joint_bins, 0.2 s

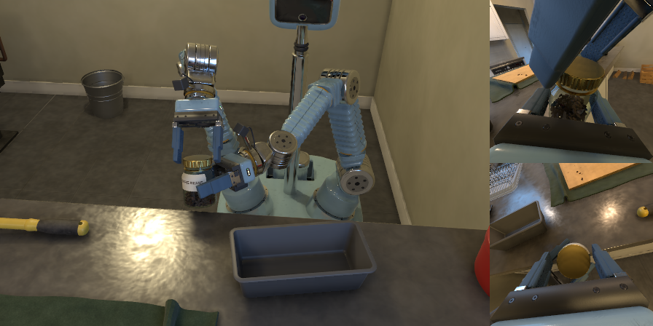R joints 6 -7 29 79 -27 65 -159, 492 -223 1034, 75 6 -65, -3 -99 -12, 76. L joints 93 -33 122 95 118 27 48, 515 -225 972, 60 -80 -7, -76 -54 -37, 73. Torso joints 254. Camera 1254 -51 1585, -80 -7 -59, -9 100 0

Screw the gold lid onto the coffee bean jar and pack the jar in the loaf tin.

122 150 137 96 118 171 141 206 128 128 128 128 128 128 128 157 128
